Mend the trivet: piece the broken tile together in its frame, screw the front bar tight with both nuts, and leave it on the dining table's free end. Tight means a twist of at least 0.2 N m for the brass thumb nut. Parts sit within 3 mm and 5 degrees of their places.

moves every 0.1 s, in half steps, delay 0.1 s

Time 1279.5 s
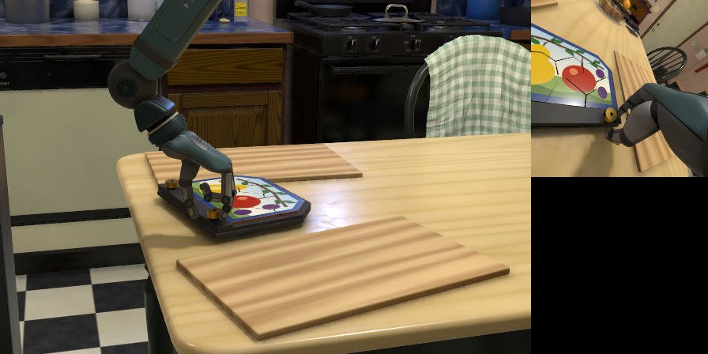C517 R486602529500600500599500489017t516525625i515569626m506543574e500472523

R516500520500490500500
R500500532500486500500i500501500
R508500537500484500500
R500498532500488500500t506504500
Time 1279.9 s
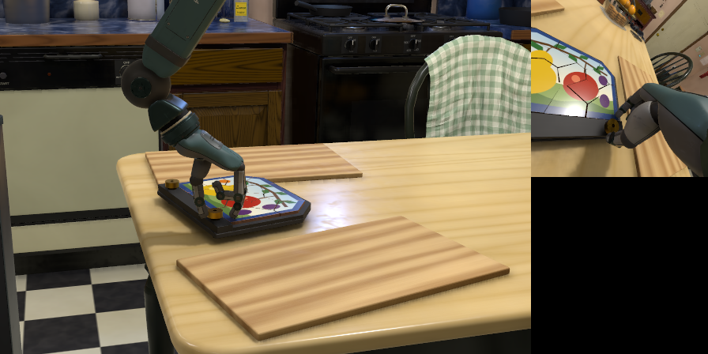C517 R488602534500600500600500497022t513519625i515569626m506543574e501471530

R468498520t504506499
R458500499500502500500t503506499
R483500478500508500500t500501500
R502500466500514500500
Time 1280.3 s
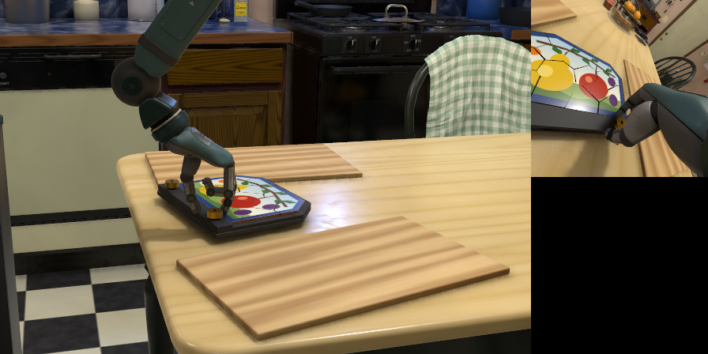C517 R484602535500600500600500497017t517525624i516572626m506543574e500473530

R492502463500516500500i499497499
R498500468500514500500t499499500
R532500482500506500500i500496499
R547500493t499500500
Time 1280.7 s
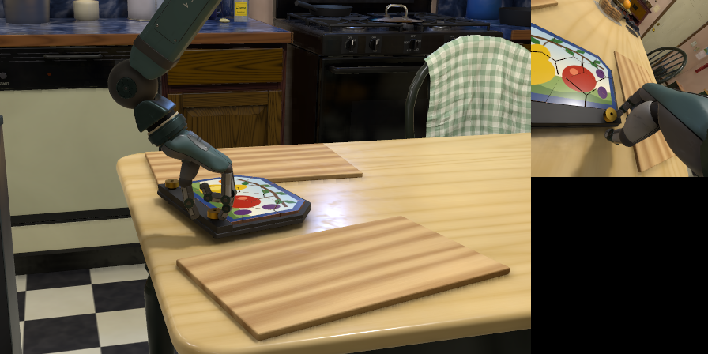C517 R486602529500600500599500489017t516524625i515569625m506543574e500472523

R530500497i500500501
Ri500500501
hold
Rt501503499i500500499
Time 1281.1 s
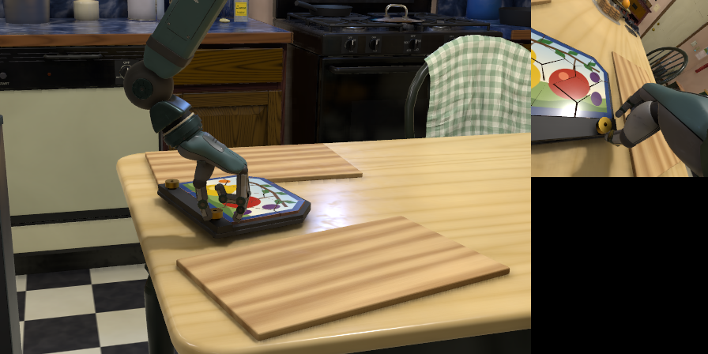C517 R489602528500600500599500489019t514522625i515569626m506543574e500471523

R498500500
R488500499t502504499
R482500502
R481500506
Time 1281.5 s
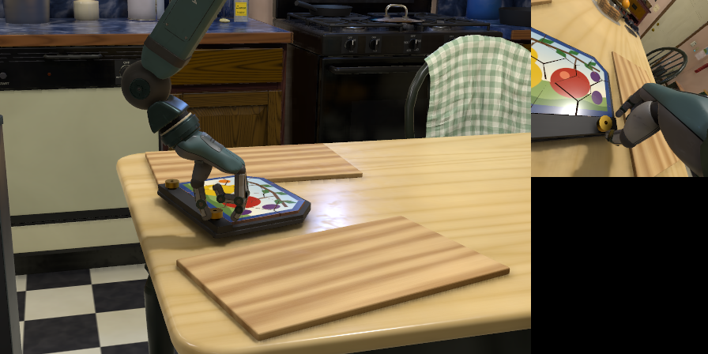C517 R488602528500600500599500489016t516525624i515569625m506543574e500472523

R485500510502500498500t500500501
R494500515504500496500t499499500
R498500516504498496500t499499500
R499500512504498496500
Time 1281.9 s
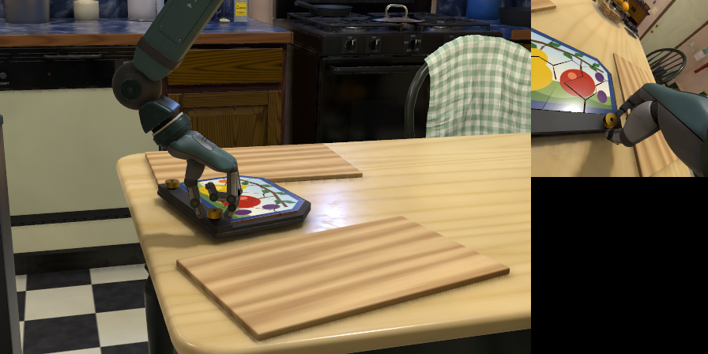C517 R486602531503600502599497489017t515525624i515569625m506543574e500474526

R499500508502500496500
hold
R500500502
hold
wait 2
